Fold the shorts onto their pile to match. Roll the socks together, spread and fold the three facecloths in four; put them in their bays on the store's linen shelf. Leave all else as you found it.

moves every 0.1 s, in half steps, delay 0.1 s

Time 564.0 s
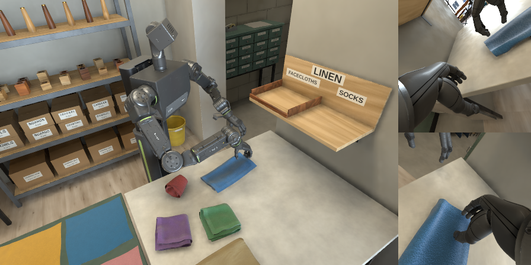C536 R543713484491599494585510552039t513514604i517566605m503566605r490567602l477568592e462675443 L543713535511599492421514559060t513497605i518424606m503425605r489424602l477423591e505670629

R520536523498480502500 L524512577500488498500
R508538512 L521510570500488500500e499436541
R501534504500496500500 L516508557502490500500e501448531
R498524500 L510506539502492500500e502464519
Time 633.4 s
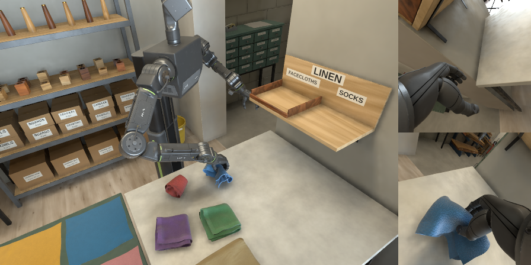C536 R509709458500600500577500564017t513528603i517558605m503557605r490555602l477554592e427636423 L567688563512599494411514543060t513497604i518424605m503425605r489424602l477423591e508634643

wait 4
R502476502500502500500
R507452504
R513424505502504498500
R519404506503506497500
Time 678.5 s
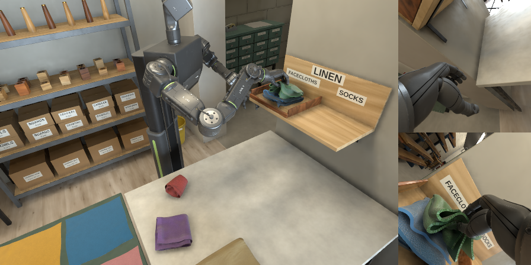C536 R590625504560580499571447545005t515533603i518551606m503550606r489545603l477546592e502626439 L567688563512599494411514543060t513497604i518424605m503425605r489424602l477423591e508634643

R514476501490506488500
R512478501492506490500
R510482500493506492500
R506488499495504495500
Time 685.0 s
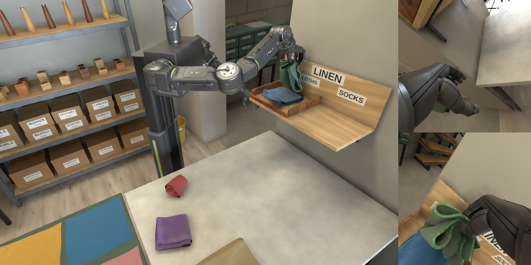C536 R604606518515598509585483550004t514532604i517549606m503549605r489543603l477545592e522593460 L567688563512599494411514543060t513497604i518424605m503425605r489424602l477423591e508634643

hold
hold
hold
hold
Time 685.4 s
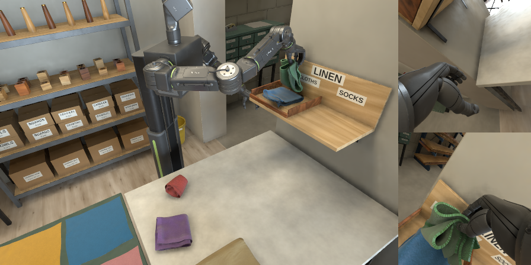C536 R604606518515598509585483550004t514532604i517549606m503549605r489543603l477544592e522593460 L567688563512599494411514543060t513497604i518424605m503425605r489424602l477423591e508634643

hold
hold
hold
hold
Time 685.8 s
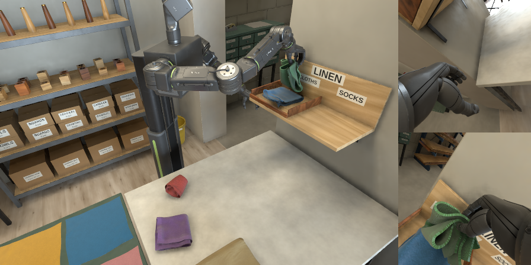C536 R604606518515598509585483550004t514532604i517549606m503549605r489543603l477544592e522593460 L567688563512599494411514543060t513497604i518424605m503425605r489424602l477423591e508634643

R500504500
R506512501500502498500t500513496i500491497e500496502
R507520504501502496500t500511496i500492497m501496499
R506526501501500494500
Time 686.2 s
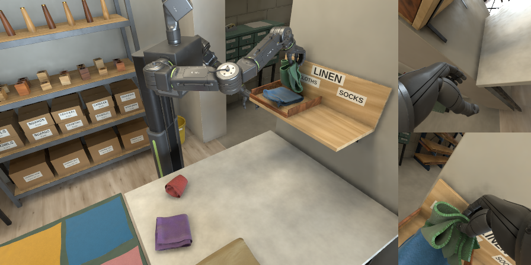C536 R605607519515598509585482549004t514532604i518550606m503549605r489543603l477544592e522593460 L567688563512599494411514543060t513497604i518424605m503425605r489424602l477423591e508634643

R500530500t500510496e496510491
R495530497t499510497
R487530493500500500500t499509497i500493498
R482528490498500502500
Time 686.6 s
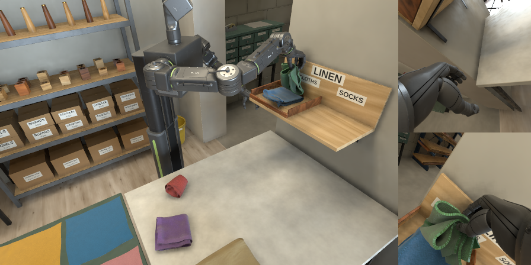C536 R605612519517598510585480550005t514532604i518550606m503549606r489543603l477544592e521594459 L567688563512599494411514543060t513497604i518424605m503425605r489424602l477423591e508634643

R476528489497500505500
R474526488497500505500
R474524488496500507500r500499499
R476524487496500507500
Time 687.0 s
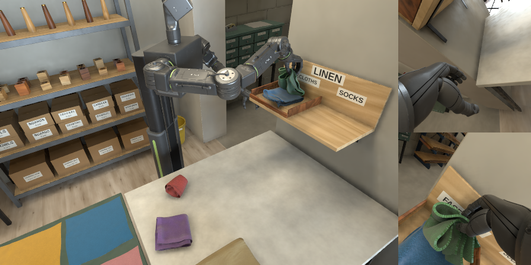C536 R602616517515599508585483550005t515531604i518549606m503548606r489543603l477544592e520596456 L567688563512599494411514543060t513497604i518424605m503425605r489424602l477423591e508634643

R476524489494500509500
R476524489494500509500
R474524488494500507500
R474524486496500507500
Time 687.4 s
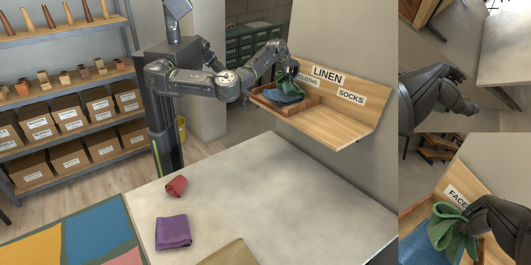C536 R598621515510599505586489550005t515531604i518549606m504548605r489542602l477544592e519598453 L567688563512599494411514543060t513497604i518424605m503425605r489424602l477423591e508634643

R474524486497500505500
R474524486497500505500t499509497
R478520489
R481516492499500504500
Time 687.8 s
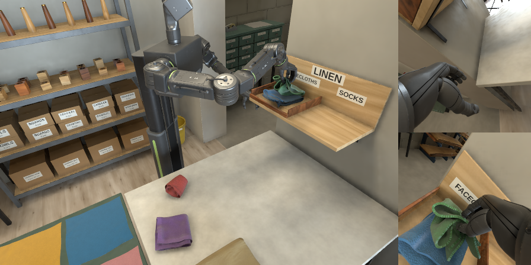C536 R595625513507600503586492550005t515531604i518549606m504548605r489542602l477544592e517600450 L567688563512599494411514543060t513497604i518424605m503425605r489424602l477423591e508634643

hold
hold
R497500497
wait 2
R500488500500500498500t499512496i499492497
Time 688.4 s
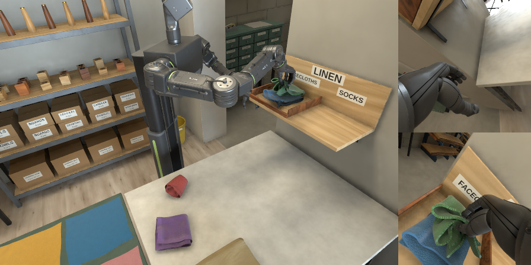C536 R594627512506600503586493550005t515531604i518549606m504548605r489542602l477544592e517601449 L567688563512599494411514543060t513497604i518424605m503425605r489424602l477423591e508634643

R503478503
R509462506501500496500
R511454506503500497500
R507448506503498495500m500496498
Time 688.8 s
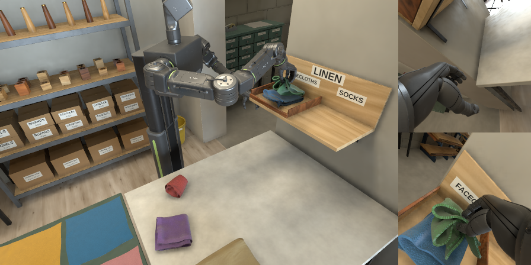C536 R595622513507600504586492550004t514531604i518549606m504548605r489542602l477544592e518599451 L567688563512599494411514543060t513497604i518424605m503425605r489424602l477423591e508634643

R503446503503498495500
R496440499503498495500
R493434496503500495500
R487436493
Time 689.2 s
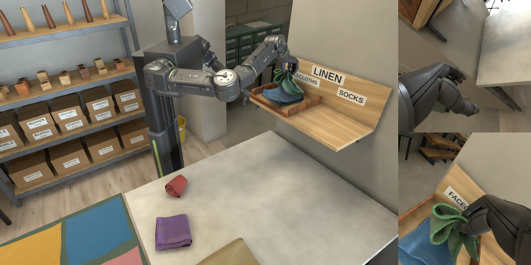C536 R596613514510599505585489551004t514531604i518549606m503548605r489542602l477544592e518595451 L567688563512599494411514543060t513497604i518424605m503425605r489424602l477423591e508634643

R483442492503500495500e494468489
R480460489e490474481
R474476488e485478474
R467490483e481480467
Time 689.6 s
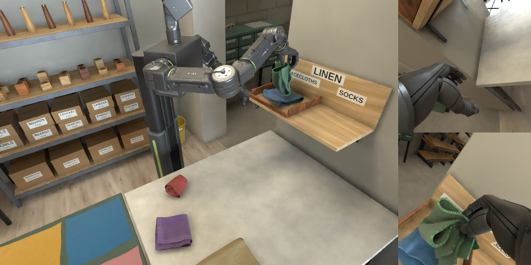C536 R594606513512599506585486550004t514531604i518549606m503548605r489542602l477544592e517591450 L567688563512599494411514543060t513497604i518424605m503425605r489424602l477423591e508634643

R460496479e476488460
R451500473e473496455
R445502472e469504452
R447504472
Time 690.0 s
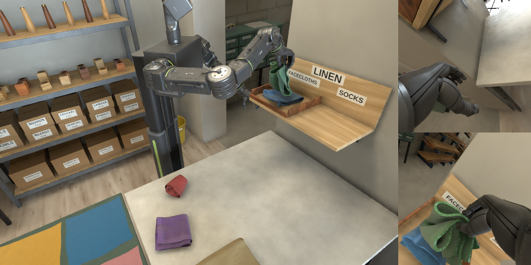C536 R588606509512599507585486550004t514531604i518549606m503548605r489542602l477544592e514589444 L567688563512599494411514543060t513497604i518424605m503425605r489424602l477423591e508634643

R456504478
hold
R485500493
R492498498
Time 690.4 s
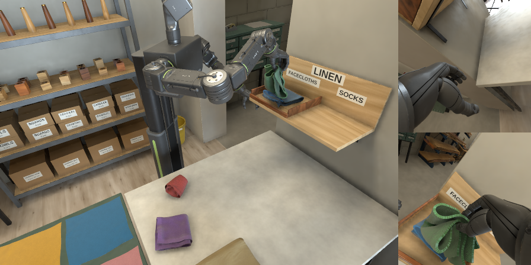C536 R582606506512599507585486550004t514531604i518549606m503548605r489542602l477544592e510590437 L567688563512599494411514543060t513497604i518424605m503425605r489424602l477423591e508634643

hold
hold
hold
hold
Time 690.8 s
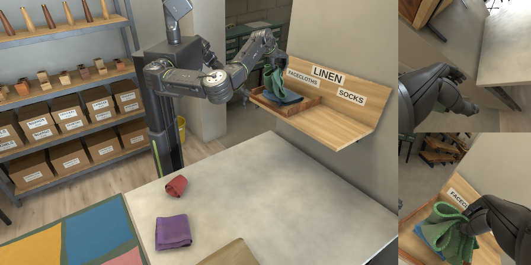C536 R582606506512599507585486551004t514531604i518549606m503548605r489542602l477544592e510590437 L567688563512599494411514543060t513497604i518424605m503425605r489424602l477423591e508634643

hold
hold
hold
hold
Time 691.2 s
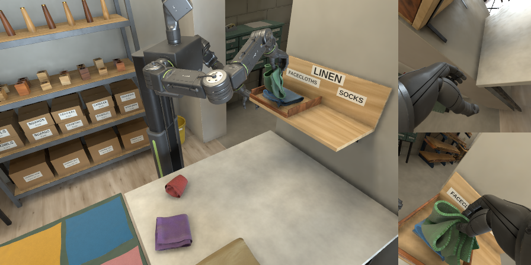C536 R582606506512599507585486551004t514531604i518549606m503548605r489542602l477544592e510590437 L567688563512599494411514543060t513497604i518424605m503425605r489424602l477423591e508634643

hold
hold
hold
hold
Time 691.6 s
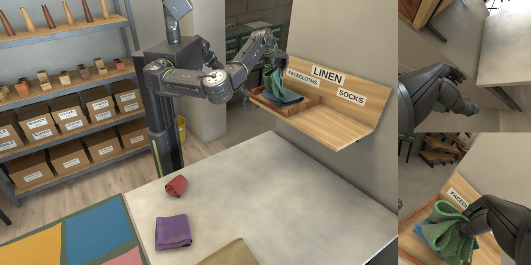C536 R582606506512599507585486551004t514531604i518549606m503548605r489542602l477544592e510590437 L567688563512599494411514543060t513497604i518424605m503425605r489424602l477423591e508634643

hold
hold
hold
hold
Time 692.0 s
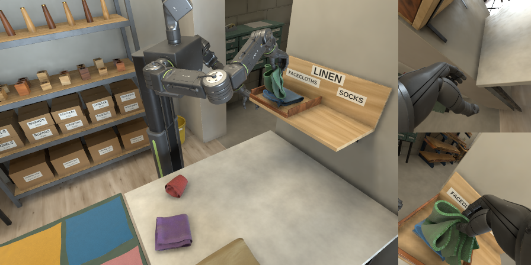C536 R582606506512599507585486551004t514531604i518549606m503548605r489542602l477544592e510590437 L567688563512599494411514543060t513497604i518424605m503425605r489424602l477423591e508634643

hold
hold
hold
R498508500
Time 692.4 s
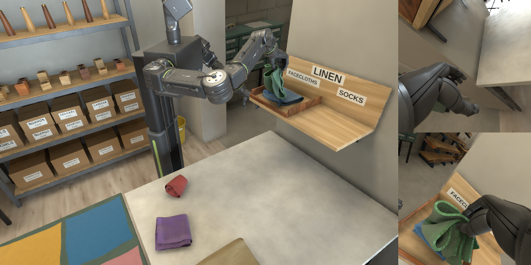C536 R582606506512599507585486551004t514531604i518549606m503548605r489542602l477544592e510590437 L567688563512599494411514543060t513497604i518424605m503425605r489424602l477423591e508634643

R498516500500500502500
R498526500499500504500
R500528500497502505500
R507528504496502507500
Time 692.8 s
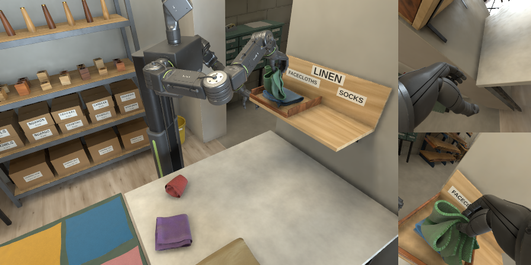C536 R582610506510599506586488550004t514531604i518549606m503548605r489542602l477544592e510591438 L567688563512599494411514543060t513497604i518424605m503425605r489424602l477423591e508634643

R514524509496500507500
R523518515496500507500
R529514519494500507500
R533514519494500507500
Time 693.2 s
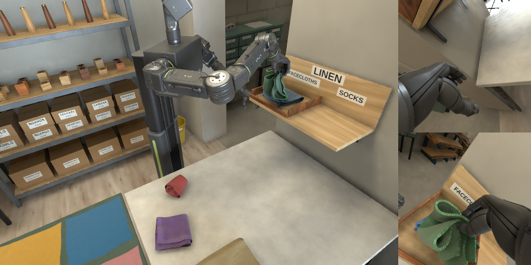C536 R585613508506600504586492550004t514531604i518549606m503548605r489542602l477544592e512592440 L567688563512599494411514543060t513497604i518424605m503425605r489424602l477423591e508634643

R533516517494500507500
R529518517494500507500
R528520514494500507500
R525522516494500509500e521486544
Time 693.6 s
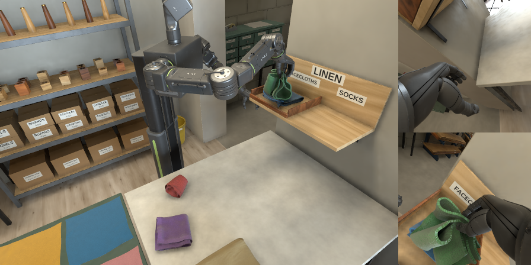C536 R591616511501600500586499551004t514531605i518549606m503548605r489542602l477544592e517591449 L567688563512599494411514543060t513497604i518424605m503425605r489424602l477423591e508634643

R525522516496500509500e519480543
R524524513496500507500e516482538
R522526513496500507500
R522526511495500505500
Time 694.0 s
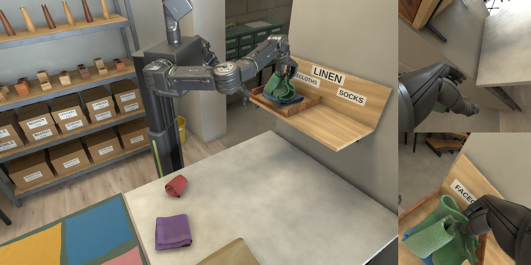C536 R595620513496600498586504551004t514531605i518549606m503548605r489542602l477544592e519589454 L567688563512599494411514543060t513497604i518424605m503425605r489424602l477423591e508634643

R520528511495500505500e512500537
R518530510497500505500e512494537
R516530512497500505500
R512526509
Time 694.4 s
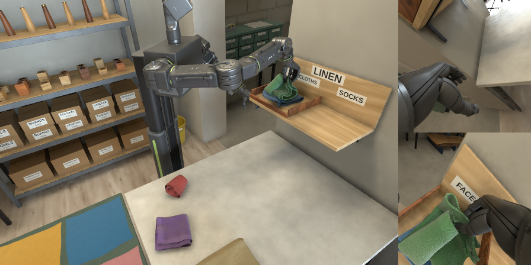C536 R599626515492600496586509551004t514531605i518549605m503548605r489542602l477544592e522588461 L567688563512599494411514543060t513497604i518424605m503425605r489424602l477423591e508634643

R509520506
hold
R500506500
hold
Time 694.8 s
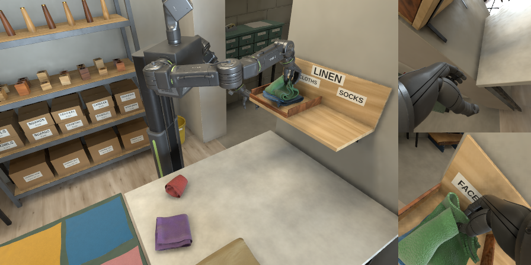C536 R600628516492600495586510550004t514531605i518549605m503548605r489542602l477544592e523589463 L567688563512599494411514543060t513497604i518424605m503425605r489424602l477423591e508634643

hold
hold
R500500502502500500500
R503502503
R507504506506500499500
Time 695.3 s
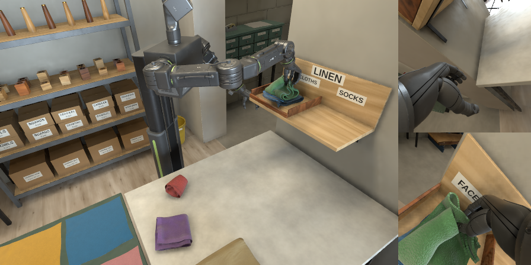C536 R601629516492600496586510551004t514531605i518549605m503548605r489542602l477544592e523590464 L567688563512599494411514543060t513497604i518424605m503425605r489424602l477423591e508634643

R510506508509502498500
R510510508511502498500
R508512508511502496500
R507514508509500496500
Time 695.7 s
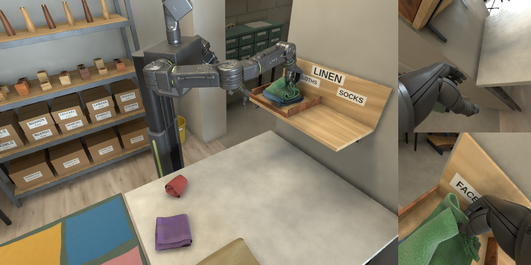C536 R603630518492600500586507550004t514531605i518549605m503548605r489542602l477544592e523591465 L567688563512599494411514543060t513497604i518424605m503425605r489424602l477423591e508634643

R507514508510500494500
R505512505508500493500
R501510504
R500506502503500497500
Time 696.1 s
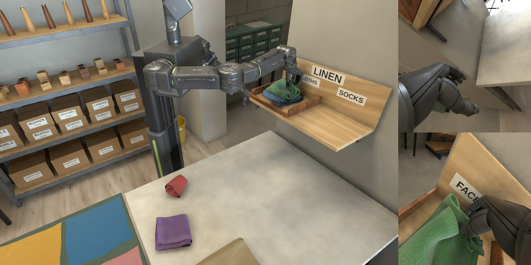C536 R604632519495600505586502550004t514531605i518549605m503548605r489542602l477544592e523594465 L567688563512599494411514543060t513497604i518424605m503425605r489424602l477423591e508634643

hold
hold
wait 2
R493496496503500497500
R489492495503500495500t499509497i500495498m500498499r500502501l500502500
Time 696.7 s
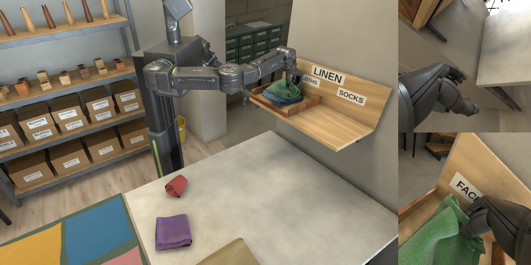C536 R604633519496600505586501550004t514531605i518549606m503548605r489542602l477544592e523595465 L567688563512599494411514543060t513497604i518424605m503425605r489424602l477423591e508634643

R487486495504500493500t499498499i500502499m500504500r500509501l499507501
R485480495502500492500t498498500i500501500m500502500r500508500l499507500
R487476495500500492500t498491500i500506500m500508500r501511500l500510500
R491474496500500492500t498495500i500503500m500504500r500505500l500505500
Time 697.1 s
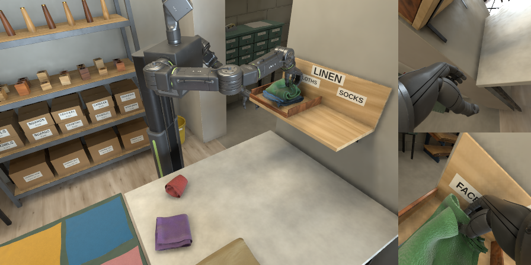C536 R603631519500600507586497550010t513529604i518551605m503551605r489550602l476550592e522594461 L567688563512599494411514543060t513497604i518424605m503425605r489424602l477423591e508634643

R493474496500500492500t499490500i500508500m500507500r500508500l500508500
R494474499500500492500t500498500i500502500m500501500r500502500l501503500
R494474499500500492500t500495500i500505500m500505500r500506500l501507500
R494472499498500491500t500499500i500501500m500502500r500503500l501503500
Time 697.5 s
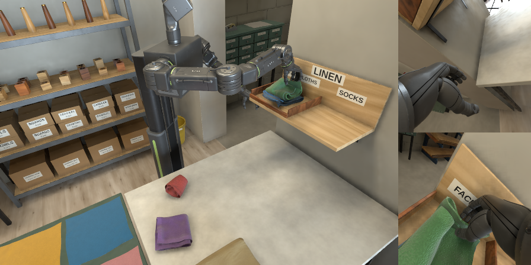C536 R603628518503600506586494550024t512521604i518558606m503557605r489557602l476558592e521593459 L567688563512599494411514543060t513497604i518424605m503425605r489424602l477423591e508634643

R494472499500500492500t500497500i500503500m500504500r500504500l500504500
R492474498500500492500
R493476496502500492500e493484486
R491476494502500492500e495486487
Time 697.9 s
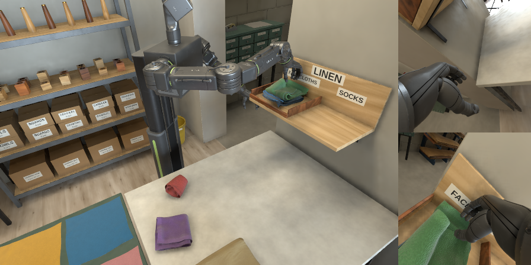C536 R602623518509599506586490550029t512518604i518560605m503561605r489561602l477562592e520591457 L567688563512599494411514543060t513497604i518424605m503425605r489424602l477423591e508634643

R489476494503500495500
R486476491503500495500
R484476490503500495500
R484478490504500493500
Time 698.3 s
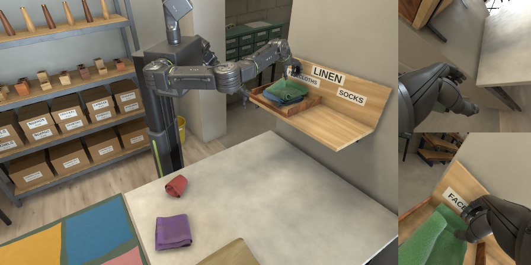C536 R601620518512599507585486550030t512518604i518561605m503561605r489561602l477563592e519589454 L567688563512599494411514543060t513497604i518424605m503425605r489424602l477423591e508634643

R486482491
R487486493
R491490494
hold
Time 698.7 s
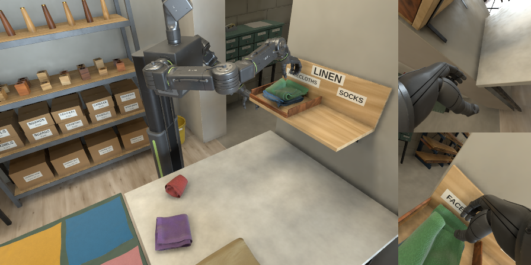C536 R599617516515599509585483550030t512518604i518561605m503561605r489561602l477563592e518588451 L567688563512599494411514543060t513497604i518424605m503425605r489424602l477423591e508634643

hold
hold
R487500493500500498500t500499500i500501500m500501500r500501500l500501500
R479500485t500498500i500502500m500502500r500502500l500502500
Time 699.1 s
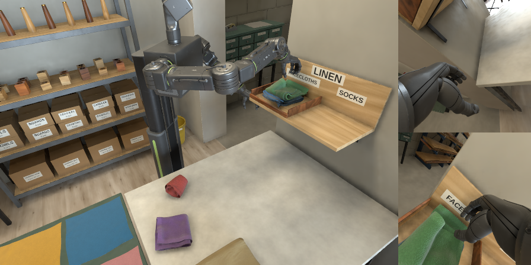C536 R599616516515598509585483550030t512518604i518561606m503561605r489561602l477563592e518588450 L567688563512599494411514543060t513497604i518424605m503425605r489424602l477423591e508634643

R468502479t501497500i500503500m500503500r500503500l500503500
R463504473m500502500r500502500
R461508473t500496500i500503500m500503500r500503500l500503500
R463512473t500498500
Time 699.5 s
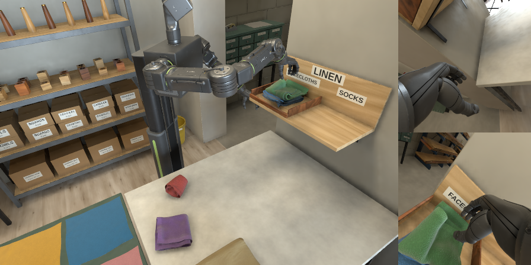C536 R594617512516598509585482550036t513515604i518564606m503564605r489564602l477566592e514589445 L567688563512599494411514543060t513497604i518424605m503425605r489424602l477423591e508634643

R465514474t500496500i500504500m500503500r500504500l500504500
R469518475
R471522475e480506471
R472526478
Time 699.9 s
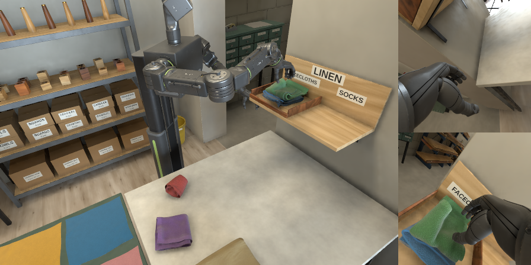C536 R589620509516598509585482550043t513511604i518568606m503567605r489568602l477570592e511591439 L567688563512599494411514543060t513497604i518424605m503425605r489424602l477423591e508634643

R476532480
R479536485
R486542489
R491544494
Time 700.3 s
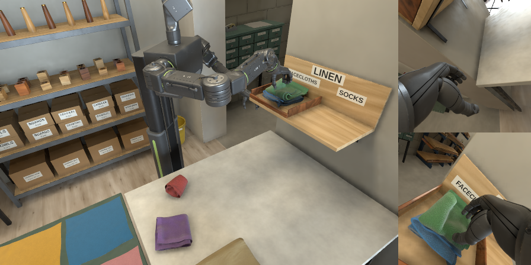C536 R586626506516598509585482550044t513511604i518568606m503567605r489568602l477570592e508593436 L567688563512599494411514543060t513497604i518424605m503425605r489424602l477423591e508634643

R497542497
R496542499
R496536499
R496528499
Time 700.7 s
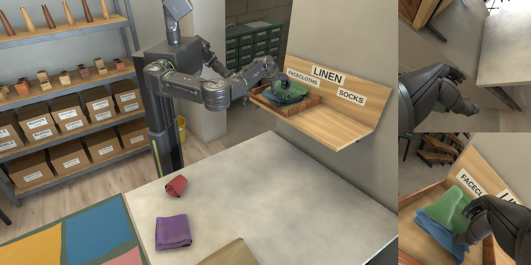C536 R586633506515598509585482550044t513511604i518568606m503567605r489568602l477570592e508597435 L567688563512599494411514543060t513497604i518424605m503425605r489424602l477423591e508634643

R496518499
hold
hold
hold
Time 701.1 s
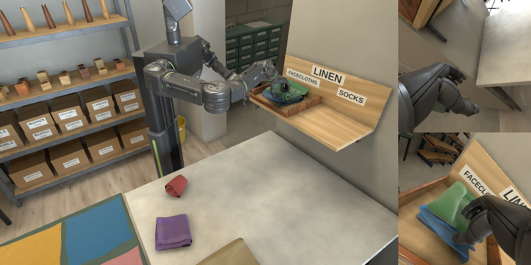C536 R586635506515598509585482550044t513511604i518568606m503567605r489568602l477570592e508599435 L567688563512599494411514543060t513497604i518424605m503425605r489424602l477423591e508634643

hold
R500500500
R504502501
R506504501
R508504502
R508504502
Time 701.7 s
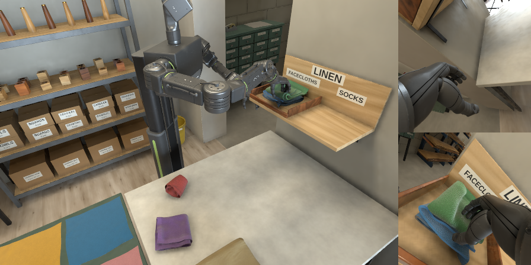C536 R587636506515598509585482550044t513511604i518568606m503567605r489568602l477570592e509599436 L567688563512599494411514543060t513497604i518424605m503425605r489424602l477423591e508634643

R506504501
hold
R500500500
Rm501501500
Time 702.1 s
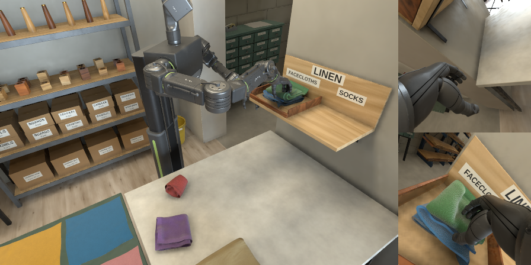C536 R588636506515598509585482550043t513511604i518568606m503567605r489568602l477570592e509599437 L567688563512599494411514543060t513497604i518424605m503425605r489424602l477423591e508634643

hold
R498498500500500502500
hold
Rm500501500
hold
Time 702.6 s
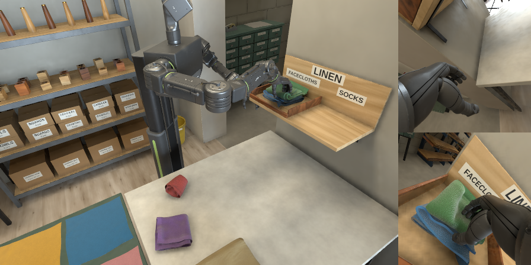C536 R589636506515599509585483550044t513511604i518568606m504567605r489568602l477570592e510599437 L567688563512599494411514543060t513497604i518424605m503425605r489424602l477423591e508634643

Rt500502500i500499500m499500500r500495500l500496500
Rt500507500i500496500m500498500r500494500l500494500
Rt500505500i500495500m500495500r500496500l500497500
Ri500497500m500499500r500496500l500496500
Rt500508499i500495499m500497500r500496500l500496500
